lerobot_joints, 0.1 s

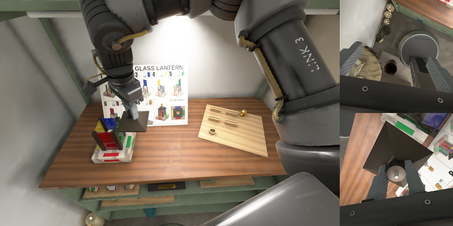R joints 129 2 -113 97 -65 35 -109, 489 -33 218, 2 -1 -100, 92 39 1, 29. L joints -1 144 59 131 -71 60 167, 298 271 407, 16 7 -98, -13 -99 -9, 110. Torso joints 690. Base. Head -21 44. Camera 127 -31 540, 67 -26 -69, -37 -93 0
{"right_j1.pos": 128.7, "right_j2.pos": 2.4, "right_j3.pos": -112.8, "right_j4.pos": 97.0, "right_j5.pos": -65.2, "right_j6.pos": 34.8, "right_j7.pos": -108.8, "right_grip.pos": 26, "left_j1.pos": -0.8, "left_j2.pos": 144.4, "left_j3.pos": 58.7, "left_j4.pos": 130.8, "left_j5.pos": -71.5, "left_j6.pos": 60.0, "left_j7.pos": 166.5, "left_grip.pos": 100, "t1.pos": 689.9, "forward.pos": 0.0, "left.pos": 0.0, "turn_left.pos": 0.0, "pan.pos": -21.4, "tilt.pos": 43.7}

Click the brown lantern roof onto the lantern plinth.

{"right_j1.pos": 127.5, "right_j2.pos": -6.4, "right_j3.pos": -114.6, "right_j4.pos": 83.7, "right_j5.pos": -65.0, "right_j6.pos": 39.2, "right_j7.pos": -114.3, "right_grip.pos": 0, "left_j1.pos": -0.8, "left_j2.pos": 144.3, "left_j3.pos": 58.8, "left_j4.pos": 130.9, "left_j5.pos": -71.4, "left_j6.pos": 60.0, "left_j7.pos": 166.6, "left_grip.pos": 100, "t1.pos": 689.9, "forward.pos": 0.0, "left.pos": 0.0, "turn_left.pos": 0.0, "pan.pos": -21.3, "tilt.pos": 43.7}
